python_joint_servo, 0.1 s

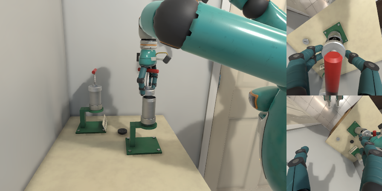R joints 140 26 -96 38 -48 111 134, 479 -9 458, 0 0 -100, 0 100 0, 126, tips 0 -75 146, 12 74 147, -12 74 147. L joints 106 61 -79 86 107 -93 -27, 510 205 237, 1 -1 -100, -26 97 -1, 51, tips 0 34 145, 12 -35 146, -12 -34 146. Torso joints 482. Base. Camera 104 734 400, 60 -75 -27, -78 -63 4
right.servo_j([2.441, 0.456, -1.680, 0.662, -0.841, 1.942, 2.335])
right.gripper.move(0.126)
right.move_thumb(0.000, -0.075, 0.146)
right.move_index(0.012, 0.074, 0.147)
right.move_middle(-0.012, 0.074, 0.147)
left.servo_j([1.842, 1.067, -1.382, 1.496, 1.860, -1.628, -0.480])
left.gripper.move(0.051)
left.move_thumb(0.000, 0.034, 0.145)
left.move_index(0.012, -0.035, 0.146)
left.move_middle(-0.012, -0.034, 0.146)
torso.move(0.482)
base.move(0.000, 0.000, 0.000)

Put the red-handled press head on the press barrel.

left.servo_j([1.830, 1.085, -1.380, 1.549, 1.857, -1.612, -0.448])
left.gripper.move(0.036)
left.move_thumb(0.000, 0.015, 0.140)
left.move_index(0.012, -0.019, 0.143)
left.move_middle(-0.012, -0.020, 0.143)
